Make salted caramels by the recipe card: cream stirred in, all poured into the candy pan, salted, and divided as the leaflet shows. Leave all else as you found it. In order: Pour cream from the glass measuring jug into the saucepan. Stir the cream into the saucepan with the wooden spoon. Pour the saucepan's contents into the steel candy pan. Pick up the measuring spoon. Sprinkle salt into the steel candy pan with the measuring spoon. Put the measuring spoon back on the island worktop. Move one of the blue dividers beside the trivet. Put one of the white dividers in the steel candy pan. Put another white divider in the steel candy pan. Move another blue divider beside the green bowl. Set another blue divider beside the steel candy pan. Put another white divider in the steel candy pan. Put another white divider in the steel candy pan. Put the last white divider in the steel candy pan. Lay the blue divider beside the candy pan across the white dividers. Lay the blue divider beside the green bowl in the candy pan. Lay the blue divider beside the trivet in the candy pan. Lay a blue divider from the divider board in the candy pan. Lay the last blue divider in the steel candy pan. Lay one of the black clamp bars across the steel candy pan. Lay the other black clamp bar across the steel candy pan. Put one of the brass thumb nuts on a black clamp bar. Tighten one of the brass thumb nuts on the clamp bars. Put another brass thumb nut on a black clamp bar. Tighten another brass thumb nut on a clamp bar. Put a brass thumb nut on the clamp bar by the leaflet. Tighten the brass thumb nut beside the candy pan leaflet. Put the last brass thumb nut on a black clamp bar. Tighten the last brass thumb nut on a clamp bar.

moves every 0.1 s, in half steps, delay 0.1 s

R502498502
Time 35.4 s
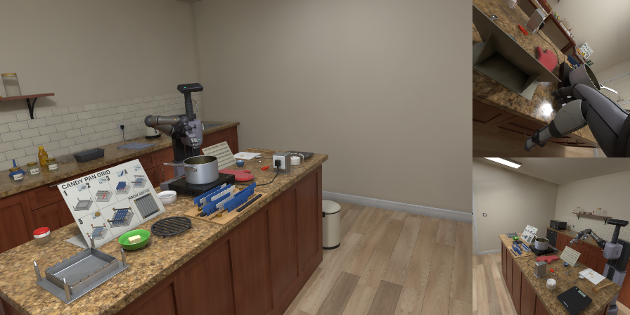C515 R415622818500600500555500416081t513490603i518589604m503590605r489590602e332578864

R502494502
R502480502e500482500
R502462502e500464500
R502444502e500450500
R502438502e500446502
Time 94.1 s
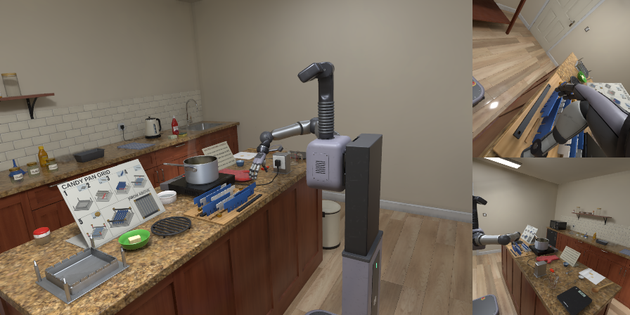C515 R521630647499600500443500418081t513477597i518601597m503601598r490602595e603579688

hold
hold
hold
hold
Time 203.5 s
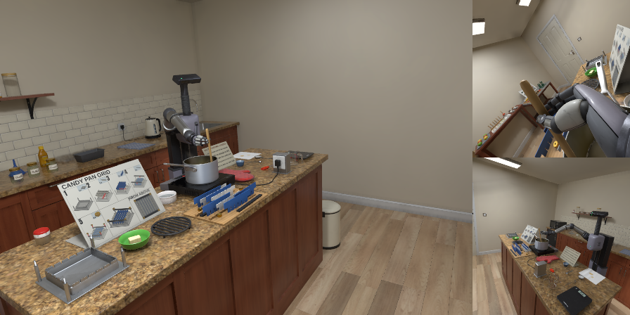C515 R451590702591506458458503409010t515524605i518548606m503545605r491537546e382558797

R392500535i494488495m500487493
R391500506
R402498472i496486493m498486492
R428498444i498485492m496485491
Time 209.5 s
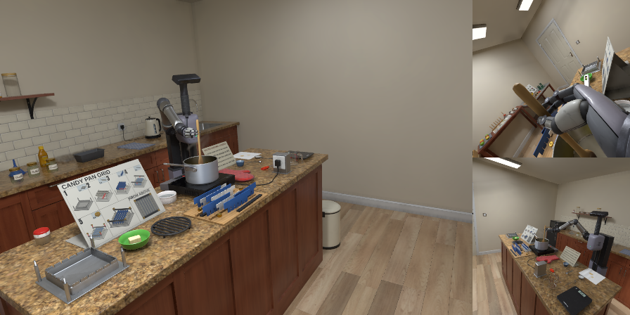C515 R437578711591506459458504409010t512524605i522546605m506547605r491537546e373543807

R504430484
R505430488
R507434491t505528489i495486494
R507440493
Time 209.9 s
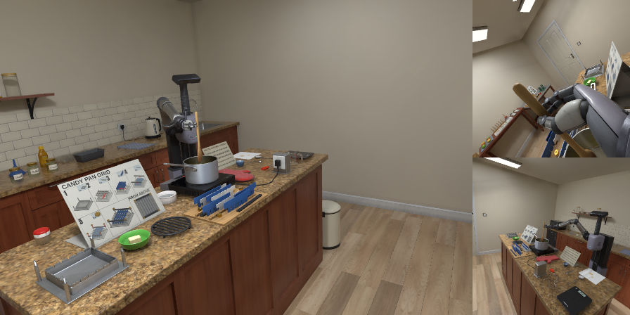C515 R438566707591506459458504409010t512524605i522546605m506547605r491537546e373542808

R505454494
R502470498i498483492
R502484500
Rt500528489m499489494
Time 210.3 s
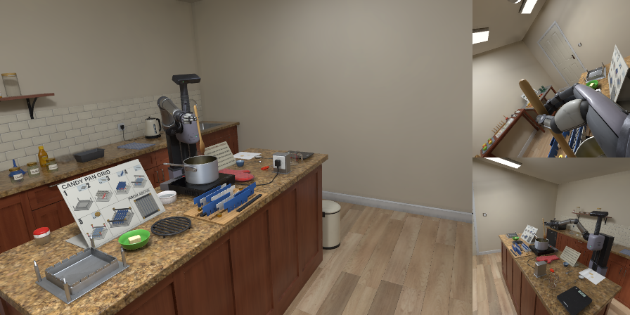C515 R439558705591506458458504409010t516524605i519547605m505545605r491537546e374541809

Ri495486494
Rt501529488i495488494
hold
hold
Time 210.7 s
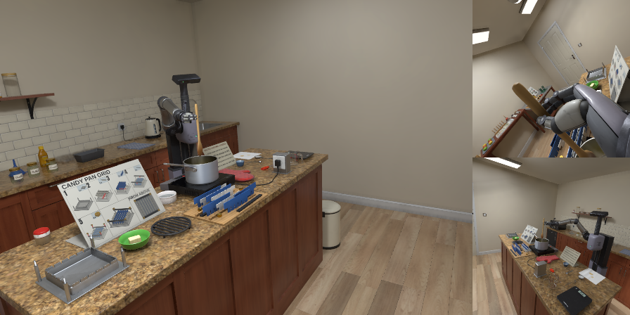C515 R439557705591506458458504409010t513523605i521545605m507546605r491537546e374541809

hold
Rt505529488i495490495m497487492
hold
R502498504
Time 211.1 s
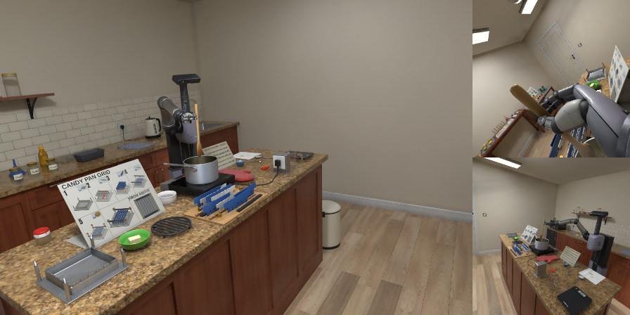C515 R439557705591506458458504409010t512523605i523545604m508547605r491537546e374541809

Ri495488495m496486492
hold
R502498504
Rt503528489i497485493m499489494
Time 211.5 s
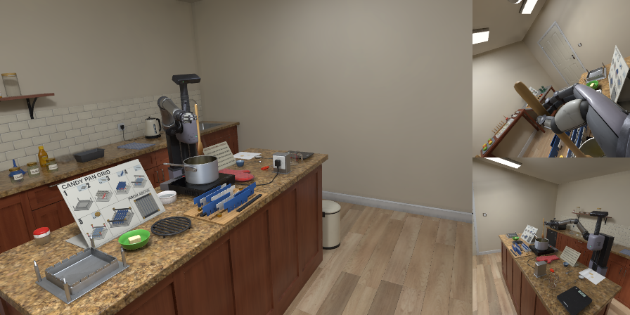C515 R439557705591506458458504409010t514524605i520547605m505546605r491537546e374541809

hold
R502496504
R502482504i494488495m500490495
R502468504
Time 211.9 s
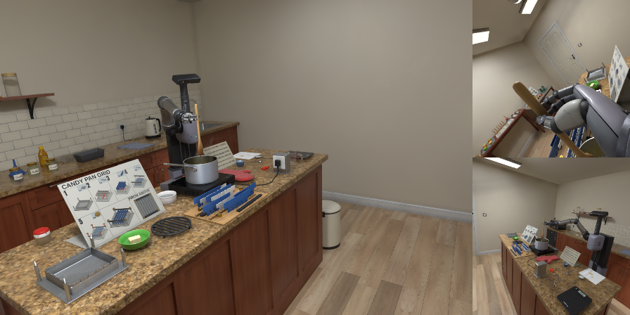C515 R439557705591506458458504409010t515523605i524545605m504546605r491537546e374541809

R502470504
R500482504t501528488i496485493
hold
R500498502
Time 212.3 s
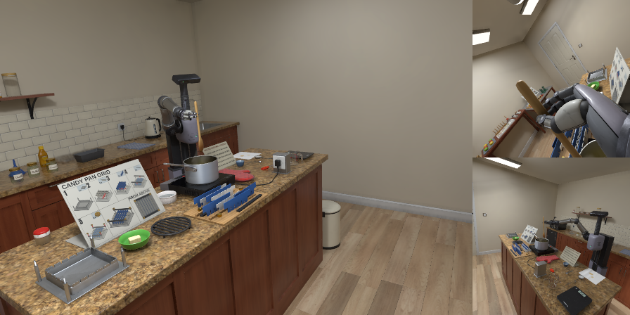C515 R439553705591506458458504409010t515524605i520547606m503546605r491537546e375540810

hold
hold
B498503506
B494508516
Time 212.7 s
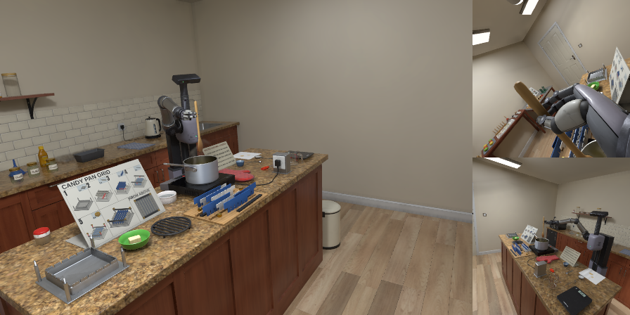C515 R439553705591506458458504409010t514524605i522546605m503546605r491537546e374540809

B489514528
B484519540
B480524551
B476528560
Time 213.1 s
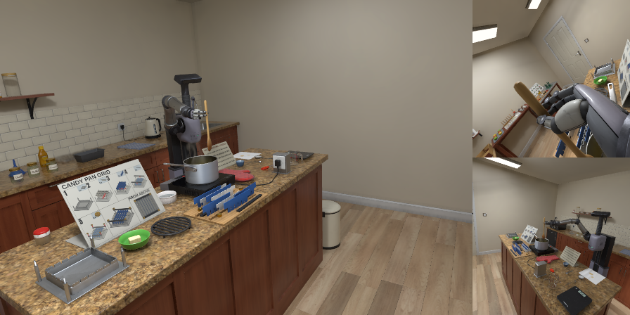C515 R456553716594506466466504406010t514524605i522546605m503546605r491537546e383540815

B473531567
B471533572
Rt501528489m501489494 B469534576
B469535577
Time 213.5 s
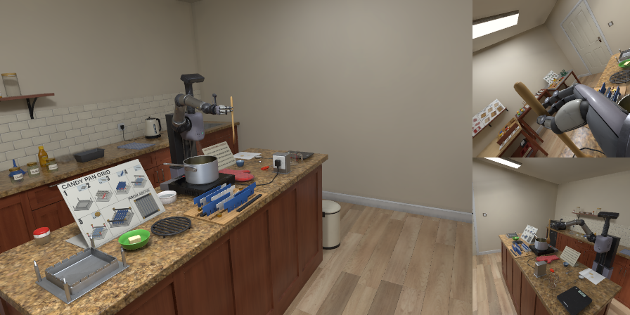C515 R493553749599506485485504401010t514524605i522546605m503546605r491537546e402540832

B469535576
B471533572
B473531567
B476528560
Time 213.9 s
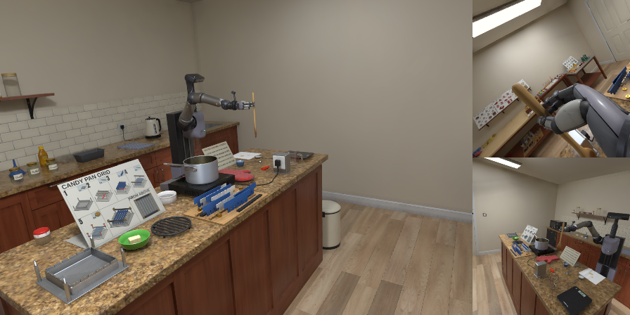C515 R527553796600506508507504400010t512524605i522546605m505547605r491537546e420540856

B480524551
B484519541
B489513529
B494507517
